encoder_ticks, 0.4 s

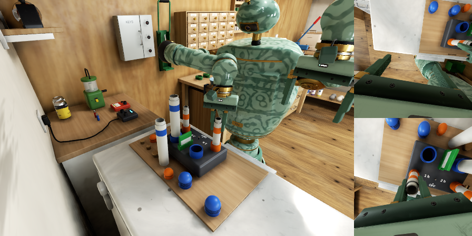R joints 116 8 -97 99 125 -96 100, 447 41 171, 16 6 -98, 34 -94 0, 27. L joints 139 59 -99 111 160 -126 83, 423 279 311, 9 -3 -100, -27 -96 1, 110. Torso joints 285. Camera 940 298 516, -64 -59 -49, -67 74 -4
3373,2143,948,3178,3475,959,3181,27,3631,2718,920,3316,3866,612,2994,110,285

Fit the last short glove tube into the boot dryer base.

3353,2141,937,3184,3445,975,3183,0,3631,2718,920,3316,3866,612,2994,110,285
